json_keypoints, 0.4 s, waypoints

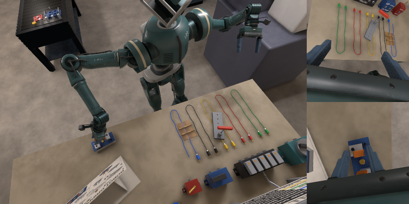R 202 -644 106, -4 -51 -86, -100 8 0, 36. L 343 339 321, 58 -45 -68, -42 -88 23, 110. Base. Camera 667 -466 1025, -45 22 -87, 56 83 -7
{"right": {"points": [206.6, -583.5, 208.9, 230.2, -646.5, 105.7, 174.0, -641.9, 105.4]}, "left": {"points": [273.6, 393.2, 402.6, 316.0, 281.8, 336.1, 370.6, 396.1, 306.6]}, "base": [0.0, 0.0, 0.000]}

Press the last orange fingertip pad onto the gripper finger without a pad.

{"right": {"points": [206.8, -582.5, 282.4, 230.5, -645.6, 179.2, 174.3, -641.0, 178.8]}, "left": {"points": [273.5, 393.4, 402.5, 315.8, 282.0, 336.0, 370.4, 396.2, 306.5]}, "base": [0.1, -0.1, 0.000]}
